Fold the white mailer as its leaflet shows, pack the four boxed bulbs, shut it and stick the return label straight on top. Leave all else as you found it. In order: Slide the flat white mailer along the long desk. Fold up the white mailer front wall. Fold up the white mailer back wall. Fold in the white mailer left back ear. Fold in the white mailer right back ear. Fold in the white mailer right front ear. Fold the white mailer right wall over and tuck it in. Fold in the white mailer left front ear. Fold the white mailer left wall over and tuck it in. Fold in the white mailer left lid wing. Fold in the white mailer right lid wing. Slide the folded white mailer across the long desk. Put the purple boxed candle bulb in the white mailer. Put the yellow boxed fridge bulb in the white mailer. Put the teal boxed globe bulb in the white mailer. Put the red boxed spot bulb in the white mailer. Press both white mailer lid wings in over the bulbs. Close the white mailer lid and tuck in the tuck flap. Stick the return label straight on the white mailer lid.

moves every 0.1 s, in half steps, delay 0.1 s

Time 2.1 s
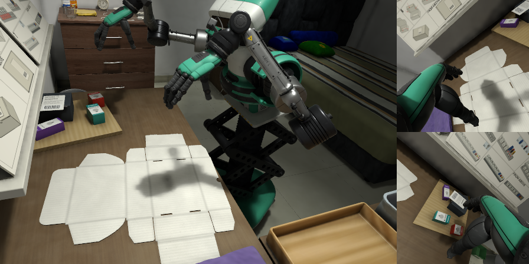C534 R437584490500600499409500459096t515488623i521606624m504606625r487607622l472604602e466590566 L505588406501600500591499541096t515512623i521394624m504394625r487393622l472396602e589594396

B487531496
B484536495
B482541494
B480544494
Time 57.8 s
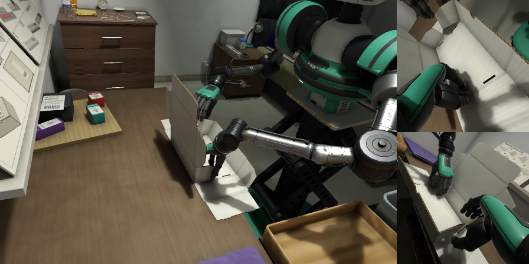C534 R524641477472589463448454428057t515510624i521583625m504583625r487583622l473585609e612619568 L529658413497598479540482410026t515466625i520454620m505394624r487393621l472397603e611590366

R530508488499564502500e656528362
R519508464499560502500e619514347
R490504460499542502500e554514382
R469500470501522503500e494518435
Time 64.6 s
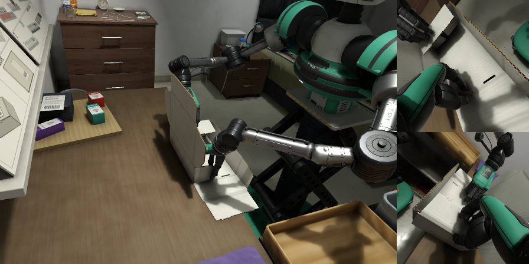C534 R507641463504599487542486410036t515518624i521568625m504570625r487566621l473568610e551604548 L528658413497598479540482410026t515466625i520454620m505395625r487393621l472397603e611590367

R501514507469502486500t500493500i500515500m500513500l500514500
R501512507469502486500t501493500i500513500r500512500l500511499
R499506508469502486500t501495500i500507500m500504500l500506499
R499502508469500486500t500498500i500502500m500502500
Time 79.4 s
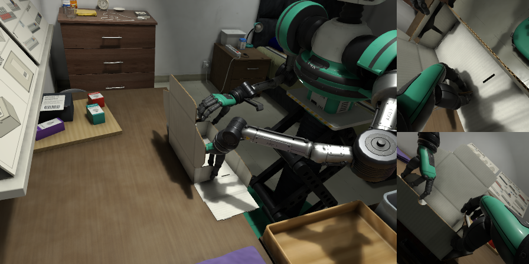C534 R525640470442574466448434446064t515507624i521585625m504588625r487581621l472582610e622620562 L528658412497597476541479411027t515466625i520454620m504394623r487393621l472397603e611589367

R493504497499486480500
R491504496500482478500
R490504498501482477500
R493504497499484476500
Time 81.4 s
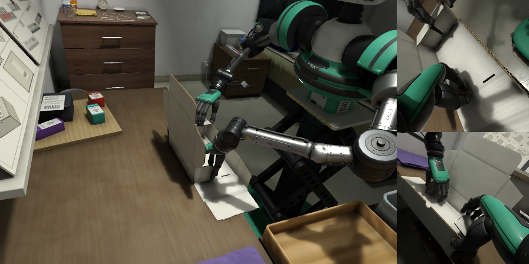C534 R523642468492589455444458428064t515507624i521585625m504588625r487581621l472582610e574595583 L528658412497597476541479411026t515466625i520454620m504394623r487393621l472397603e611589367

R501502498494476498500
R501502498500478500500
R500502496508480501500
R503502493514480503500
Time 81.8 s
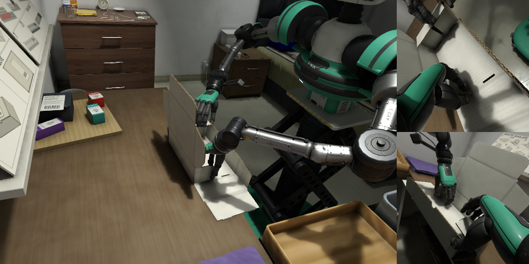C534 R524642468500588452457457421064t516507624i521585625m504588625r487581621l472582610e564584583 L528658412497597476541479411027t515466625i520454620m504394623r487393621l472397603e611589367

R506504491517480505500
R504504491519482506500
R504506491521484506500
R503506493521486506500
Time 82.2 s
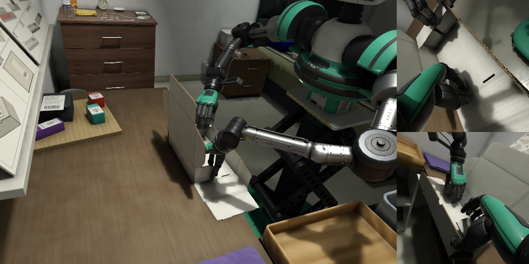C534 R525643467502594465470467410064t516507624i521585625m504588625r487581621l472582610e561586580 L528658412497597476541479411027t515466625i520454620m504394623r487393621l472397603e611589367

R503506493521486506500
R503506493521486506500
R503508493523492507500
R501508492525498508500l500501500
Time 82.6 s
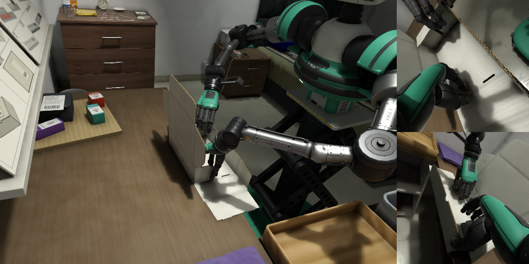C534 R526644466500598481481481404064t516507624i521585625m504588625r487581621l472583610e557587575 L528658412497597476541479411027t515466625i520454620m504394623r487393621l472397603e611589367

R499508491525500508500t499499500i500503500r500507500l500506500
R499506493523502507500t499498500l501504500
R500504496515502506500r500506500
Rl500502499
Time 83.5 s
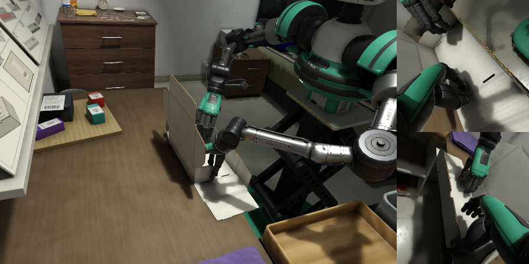C534 R527646465494600499480498402067t515505624i521588625m504588625r487588621l472590609e554590570 L528658412497597476541479411027t515466625i520454620m504394623r487393621l472397603e611589367

R512494507498502499500t499501500
R512482513488512502500
R507468516479524504500t500501500
R501462518472532506500
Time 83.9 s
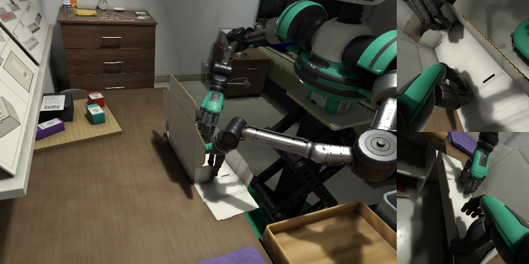C534 R529642467492599491472489405067t515506624i521588625m504588625r487588621l472590609e558587576 L528658412497597476541479411027t515466625i520454620m504394623r487393621l472397603e611589367

R498462516469534507500
R495464517470536505500
R492466520470538505500
R489472528474540505500
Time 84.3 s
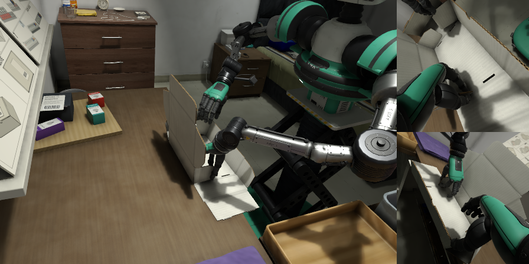C534 R528634470484595474452470418066t515506624i521588625m504588625r487588621l472590609e567583586 L528658412497597476541479411027t515466625i520454620m504394623r487393621l472397603e611589367

R483478536477542504500e534480529
R475488546482546501500e525476523
R470496555486548499500
R468504558489548496500
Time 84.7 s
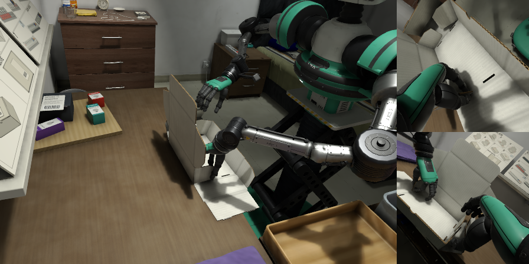C534 R524630479472590467430457443066t515506624i521588625m504588625r487588621l473590609e573578591 L528658412497597476541479411027t515466625i520454620m504394623r487393621l472397603e611589367

R469514556492548493500
R472536549495546485500
R476556538497544480500
R485570522501536477500
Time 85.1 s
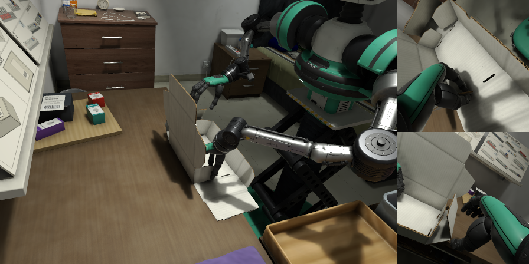C534 R518635490469590471412461473066t515506624i521588625m504588625r487588621l473590609e575581591 L528658412497597476541479411027t515466625i520454620m504394623r487393621l472397603e611589367

R493570506502528479500
R503550486503516488500
R512526470
R514502465
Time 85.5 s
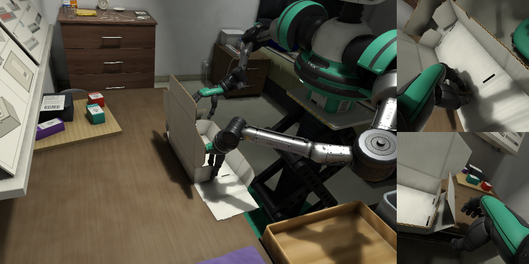C534 R518647490475594476405472489066t515506624i521588625m504588625r487588621l473590609e577594585 L528658412497597476541479411026t515466625i520454620m504394623r487393621l472397603e611589367

R516484465
R516480465e492526477
R515484463i501499500
R512488464
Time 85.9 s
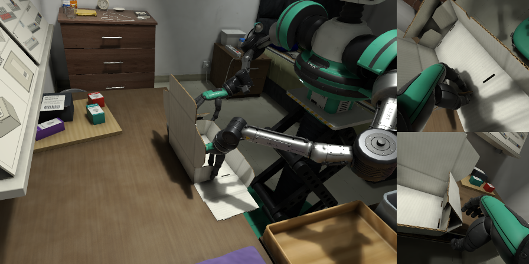C534 R522644483475594476405472489067t515506624i520588625m504588625r487588621l473590609e576601580 L528658413497597476541479411026t515466625i520454620m504395623r487393621l472397603e611589367

R506492468
R493496474
R482500480
R476500484
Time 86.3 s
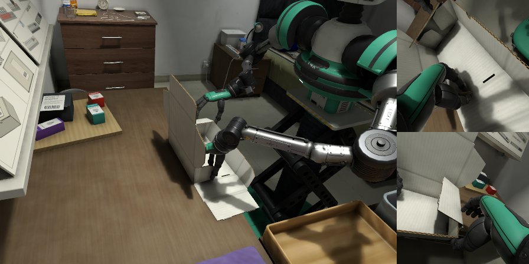C534 R522643477475594476405472489067t514506624i521587625m504588625r487588621l473590609e575606575 L528658412497597476541479411026t515466625i520454620m504394623r487393621l472397603e611589367

R475500488
R484500491
hold
hold
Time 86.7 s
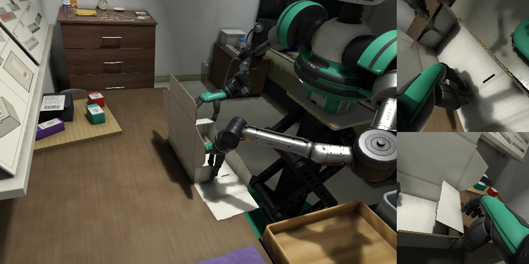C534 R519642475475594476405472488067t514505624i521587625m504588625r487588621l473590609e574607573 L528658412497597476541479411026t515466625i520454620m504394623r487393621l472397603e611589367

R498502499t501502501i501500501
hold
R500502496500490500500
R499502491499482502500
R499500491499478504500t501502500
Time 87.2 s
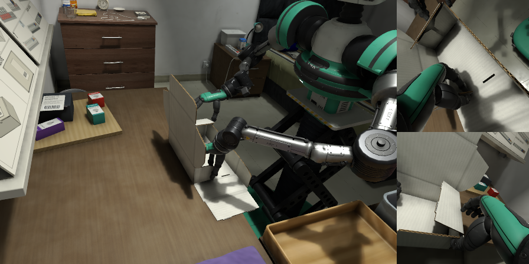C534 R519642474476594475406471484067t515505625i521588626m504588625r487588621l473590609e574605574 L528658412497597476541479411026t515466625i520454620m504394623r487393621l472397603e611589367

R499500493499480502500
R498504495501486498500i500499499
R498506495502492494500
R497508497503496493500t502503499
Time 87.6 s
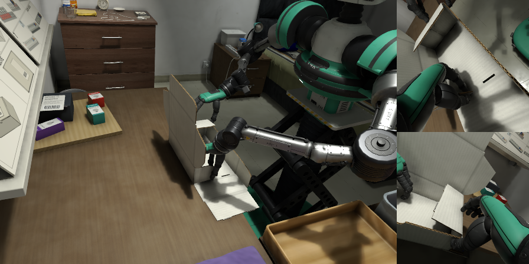C534 R519642473479594472408471473067t515505625i521588625m504588625r487588621l473590609e572602577 L528658412497597476541479411026t515466625i520454620m504394623r487393621l472397603e611589367

R497508497503498493500
R497510497502498494500
hold
Rt501503501i500498501
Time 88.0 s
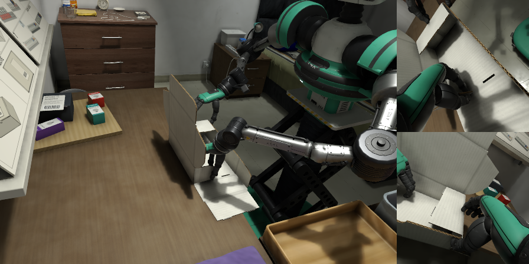C534 R519643473482594473408474471067t515506624i521588625m504588625r487588621l473590609e572602576 L528658412497597476541479411027t515466625i520454620m504394623r487393621l472397603e611589367

hold
hold
Ri501498500
R496502499500500500500 L498502499500500500500
Ri501497500
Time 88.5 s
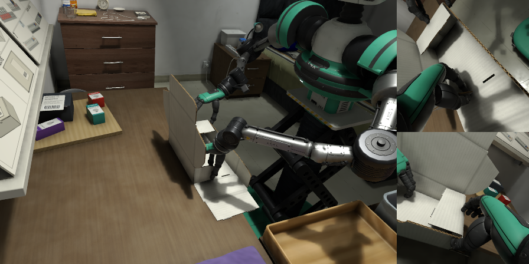C534 R519642473481594472408473471066t515506625i521588625m504588625r487588621l473590609e572602577 L528658412496597477541481411026t515466625i520454620m504395624r487393621l472397603e611590367

R499502497
Ri500498501
hold
hold
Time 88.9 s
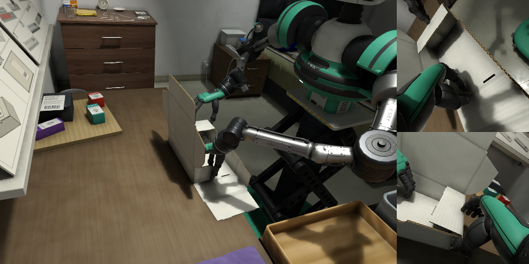C534 R519642473481594472408473471066t515507625i521588626m504588625r487588621l473590609e572602577 L528657412496597476541480411026t515466625i520454620m504395624r487393621l472397603e611589367

R500508500500500494500
R500514500500500489500t500501500
hold
hold
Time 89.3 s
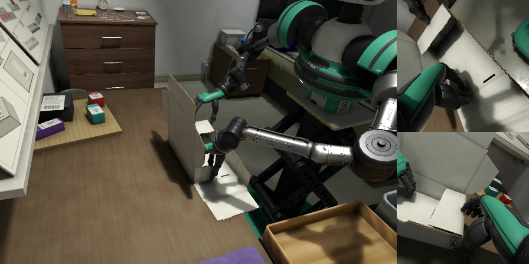C534 R519642472484594471408475471066t515507625i522588626m504588625r487588621l473590609e572601577 L528657412496597476541480411026t515466625i520454620m504395624r487393621l472397603e611589367

Rt500499500i499497500
Ri499496500
R499514502504500495500
R499512502508494490500i499496500 L498506499
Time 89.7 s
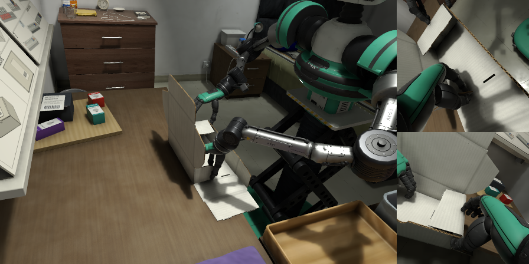C534 R519642472484594471408475470067t515506625i521589626m504588625r487588621l473590609e572601577 L528657412496597476541480411026t515466625i520454620m504395624r487393621l472397603e611589367

R499512504515488484500 L498508499
R497510503519486480500 L499510497
R496508505520488478500i500494500 L499512497
R494508504519490475500
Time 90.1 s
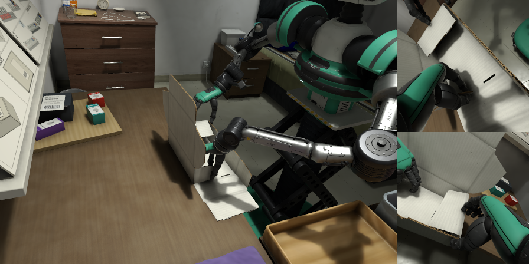C534 R519641473495598480409488460068t515506625i521590625m504588625r487588621l473590609e566598575 L528658413496597477541480411026t515466625i520454620m504396624r487393621l472397603e611590367

R495508502519488475500i499492500
R495508502520488476500
R497508503520488476500i499492501
R500510504514494482500i500492501
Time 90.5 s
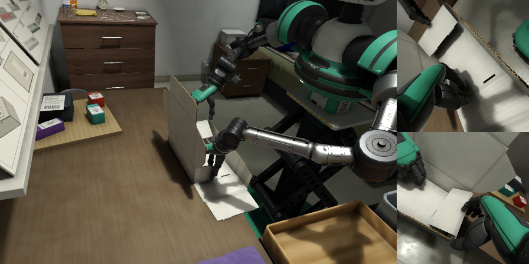C534 R518640473510599492412505452067t515506625i521590625m504588625r487588621l473590609e560597571 L528658413496597477541481411026t515466625i520454620m504396624r487393621l472397603e611590367

Ri500491501
R502516505505500493500
R503518503i500490501
R503518503505498493500t500502500i499492501m500497501r500497500l500496500
R499516504510488491500t500507500i500489500m500492500r500491500l500491500
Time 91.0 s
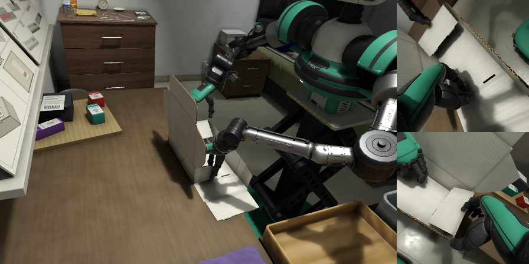C534 R518639474512599493413507451067t515506625i521589625m504587625r487587621l473589609e560597570 L528658413496597477541481411026t515466625i520454620m504396624r487393621l472397603e611590367

R491514505514478491500t500511500i500487500m500488500r500488500l500488500
R490518504511474500500t500511500m500489500r500490500l500495500
R493522506501474509500t500504500i500487500m500495500r500495500l500495500
R495524507493478517500t500503500i500494500m500497500r500497500
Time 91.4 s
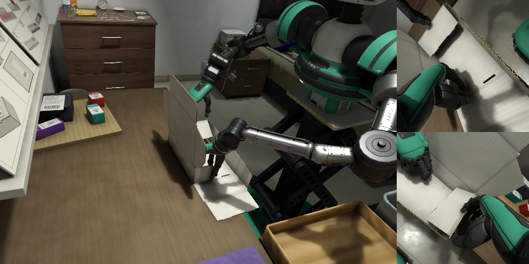C534 R515640474510599499421508439046t516517625i522582625m503574625r487576622l473579609e559596571 L528658413496597477541481411026t515466625i520454620m504396624r487393621l472397603e611590367

R495522507487484521500t499503500i499495500r500499500
R496522505484490524500i499495500
R497522503484494524500t500501500i499500500
R497522501483498526500t500505499i499497500m500502501
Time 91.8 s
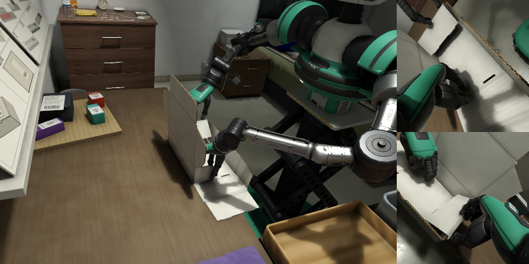C534 R514641474493599488429486431038t515520625i522576625m504570624r487574622l473576609e565594578 L528658413495597477541481411026t515466625i520454620m504396624r487393621l472397603e611590367

R497522501481502525500t500500499i499497501m501505502
R498518499490504515500m501507503
R496516499499502504500t500498500i499497500m501509503
Rm500509503
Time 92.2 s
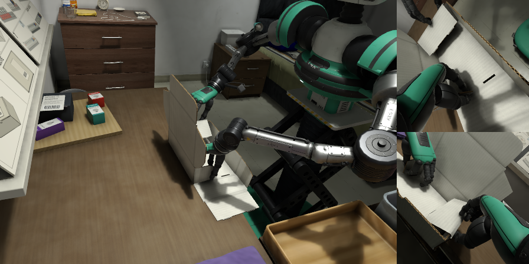C534 R514643474477595477433468434036t515520624i522575626m504568624r487574622l473576609e570595580 L528658413495597477541481411026t515466625i520454620m504396624r487393621l472397603e611590367

R496514500i498496499m500510503
Rm500512503
Rm500513504
R496512500503500499500m501514504
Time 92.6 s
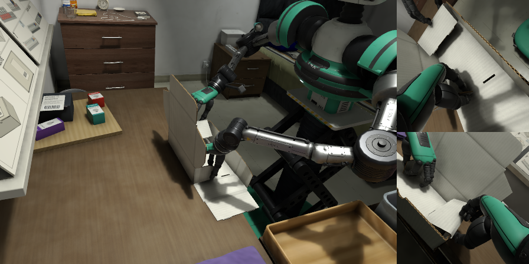C534 R514643473477595477433468433037t515520624i522575626m504569624r487574622l473576609e570595580 L528658413495597477541481411026t515466625i520454620m504396624r487393621l472397603e611590367

R497508497503488508500i498495499m501514504
R499506493503474519500m501514504
R500506489506466517500i497494499m501513503
R501506487507464509500i498494499 L501510498
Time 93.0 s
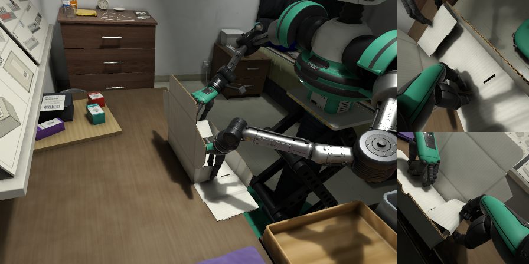C534 R513643473471593475445463425039t515520624i521575625m503574626r487574622l473576609e569592582 L528658413496597477541481411025t515466625i520454620m504398624r487393621l472397603e611590367

R501512486506462500500m502510502
R500514485504460495500i500497500
R496516488507462494500i500498500
R490512494509466495500i500499500m500496499
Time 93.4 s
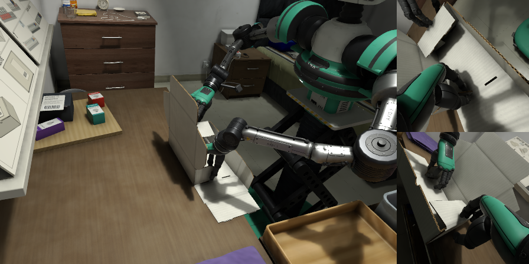C534 R514643470477593471468465412042t515520624i519571625m505583627r487574622l473576609e561584580 L528658412496597477541480411024t515466625i520454620m504400625r487393621l472397603e611590367

R489510496513466494500i501500500m499491498
R488512493516466491500i501501500m499491498
R487514488519464490500i501502501
R487514488517462490500i501502501m500496500r500502502
